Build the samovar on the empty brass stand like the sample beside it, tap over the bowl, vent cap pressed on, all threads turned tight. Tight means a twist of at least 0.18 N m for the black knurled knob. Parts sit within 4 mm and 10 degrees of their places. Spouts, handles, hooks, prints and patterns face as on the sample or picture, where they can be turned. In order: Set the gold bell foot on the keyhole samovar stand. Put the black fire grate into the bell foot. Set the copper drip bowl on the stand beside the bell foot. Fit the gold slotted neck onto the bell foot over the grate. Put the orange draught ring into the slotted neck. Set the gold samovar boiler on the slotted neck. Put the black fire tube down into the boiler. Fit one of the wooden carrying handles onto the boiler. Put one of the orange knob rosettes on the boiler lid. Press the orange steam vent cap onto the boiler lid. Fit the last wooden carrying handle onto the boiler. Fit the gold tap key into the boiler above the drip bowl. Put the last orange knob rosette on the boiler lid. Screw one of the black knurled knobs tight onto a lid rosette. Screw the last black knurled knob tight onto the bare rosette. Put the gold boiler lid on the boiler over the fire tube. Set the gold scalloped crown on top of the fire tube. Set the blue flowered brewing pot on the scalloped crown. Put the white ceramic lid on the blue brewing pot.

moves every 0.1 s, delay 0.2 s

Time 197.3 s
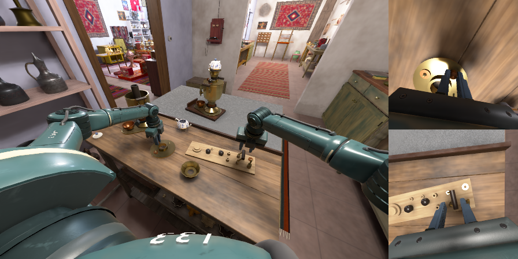C537 R560610356509597524593501464033e585549275 L447632389499600500523500597016e412555327 E530538

L500500500500500500510
hold
hold
hold
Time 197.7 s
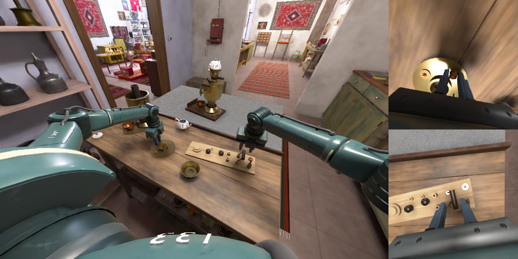C537 R560610356509597524593501464033e585549275 L447632389499600500523500597026e412555327 E530538

L500499500
L500494500
L500490500
L500488500
L500489500
